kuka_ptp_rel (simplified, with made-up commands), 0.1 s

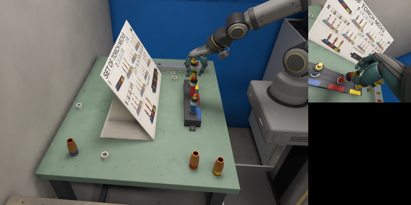R joints 53 -20 53 136 4 22 22, 419 0 158, 0 0 -100, 93 -37 0, 20, tips 13 23 104, 21 56 105, 5 56 105. Torso joints 568. Base. Camera 515 742 627, 6 -76 -64, -100 -7 0

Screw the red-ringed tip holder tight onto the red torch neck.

PTP_REL {A1 -8.09, A2 1.92, A3 -10.51, A4 -0.56, A5 10.37, A6 1.50, A7 -19.62}
GRIP(20.8)
